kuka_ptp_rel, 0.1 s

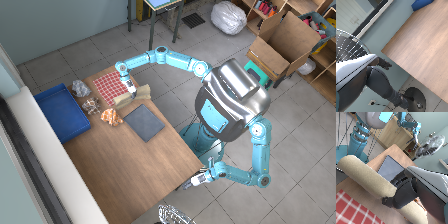R joints 50 69 -39 66 112 -91 -98, 437 -486 92, 1 1 -100, 6 100 1, 27, tips 14 20 125, 20 61 126, 4 62 125. L joints 30 46 -26 125 35 -77 29, 492 230 105, 7 -2 -100, -96 25 -7, 96, tips 15 12 123, 21 -106 124, 5 -106 126. Torso joints 256. Base. Camera 948 261 1505, -39 -31 -87, -78 61 13

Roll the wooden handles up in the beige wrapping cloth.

R: PTP_REL {A1 1.04, A2 -1.20, A3 -0.18, A4 -3.52, A5 -1.03, A6 -1.59, A7 -2.72}
R: GRIP(11.8)
